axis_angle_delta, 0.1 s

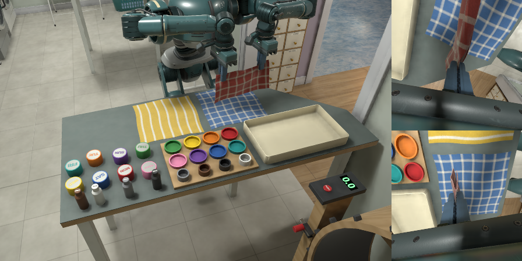R 441 -115 181, 1 -1 -100, -100 0 -1, 2. L 439 59 180, 0 0 -100, -100 0 0, 2. Base. Camera 1303 -641 822, -67 32 -67, 45 89 -2

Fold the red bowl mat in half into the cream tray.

right position: 0.0 0.0 0.0; rotation: 0.87 0.08 0.48 0.1; gripper: 0.0
left position: 0.0 0.0 0.0; rotation: 0.90 0.32 0.29 0.1; gripper: 0.2
base: 0.0 0.0 -0.1
